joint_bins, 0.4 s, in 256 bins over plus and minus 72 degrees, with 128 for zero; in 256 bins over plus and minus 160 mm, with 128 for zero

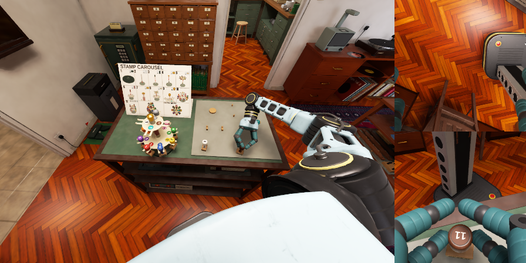R joints 31 64 -45 72 110 -113 -44, 317 -372 86, -59 56 -58, 68 73 0, 2, tips 19 -12 128, 19 6 127, -19 18 131, -19 -18 131. L joints 37 129 -21 113 -53 97 -85, 292 449 399, 0 0 -100, 0 -100 0, 112, tips 19 66 131, 19 -66 131, -19 -66 131, -19 66 131. Torso joints 750. Base. Head -26 52. Camera 119 -33 622, 55 -27 -79, -44 -90 0

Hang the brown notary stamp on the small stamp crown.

126 133 136 144 145 142 159 4 128 128 128 128 128 128 128 128 128 128 128 128 128 128 128 128 128 128 128 255 128 128 128 128 128 128 128 128 128 128 128 128 128 128 128 128 128 128
